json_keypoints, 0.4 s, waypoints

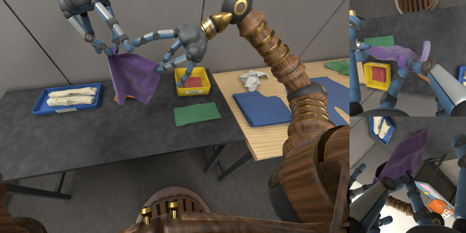R 554 -42 349, 2 80 -60, -100 2 0, 0, tips 0 -8 181, 116 0 177, 0 7 183, -115 0 177. L 585 120 415, -27 -23 -94, -65 76 0, 0, tips 0 8 180, 119 0 176, -1 -11 180, -118 0 176. Base. Head -10 54. Camera 109 -13 649, 58 -10 -81, -17 -99 0
{"right": {"points": [551.8, -137.5, 421.9, 564.2, -42.1, 349.5, 544.2, -41.6, 349.5], "thumb": [0.0, -7.9, 180.9], "index": [115.6, 0.1, 177.0], "middle": [-0.2, 6.9, 182.5], "ring": [-115.3, -0.1, 177.2]}, "left": {"points": [617.2, 147.5, 527.0, 578.5, 127.8, 414.7, 591.5, 112.5, 414.7], "thumb": [0.0, 8.0, 180.2], "index": [118.7, -0.1, 175.5], "middle": [-1.1, -10.8, 180.5], "ring": [-118.2, 0.0, 175.8]}, "base": [0.0, 0.0, 0.000], "head": [-0.172, 0.942]}

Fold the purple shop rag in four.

{"right": {"points": [555.1, -136.0, 481.4, 568.8, -64.1, 385.8, 548.8, -62.9, 385.9], "thumb": [0.0, 8.8, 171.0], "index": [115.4, 0.1, 177.1], "middle": [-0.4, -19.0, 168.1], "ring": [-115.6, -0.1, 177.3]}, "left": {"points": [609.8, 146.3, 501.6, 567.5, 121.3, 391.7, 580.8, 106.5, 391.7], "thumb": [0.0, -1.6, 174.7], "index": [119.1, -0.1, 176.1], "middle": [-0.3, 1.6, 173.5], "ring": [-118.1, 0.0, 175.9]}, "base": [-0.1, 0.1, 0.001]}
